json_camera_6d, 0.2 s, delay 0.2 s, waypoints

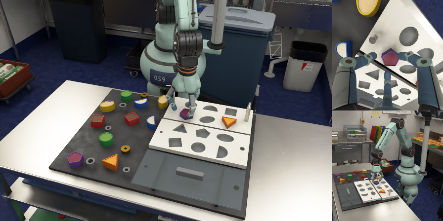R 67 -9 1060, -1 79 62, 99 9 -11, 55, tips 0 -36 146, 30 17 146, -30 17 147. Base. Camera 711, 0 -79 -61
{"arm": {"position": [0.067, -0.009, 1.060], "rotation": [0.144, -0.609, 0.780, 0.989, 0.095, -0.109], "gripper": 0.055, "thumb": [0.000, -0.036, 0.146], "index": [0.030, 0.017, 0.146], "middle": [-0.030, 0.017, 0.147]}, "base": [0.000, 0.000, 0.000]}

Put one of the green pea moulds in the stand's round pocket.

{"arm": {"position": [-0.016, 0.003, 1.024], "rotation": [0.158, -0.609, 0.778, 0.987, 0.103, -0.120], "gripper": 0.057, "thumb": [0.000, -0.037, 0.146], "index": [0.032, 0.018, 0.146], "middle": [-0.032, 0.019, 0.147]}, "base": [0.000, 0.000, 0.000]}
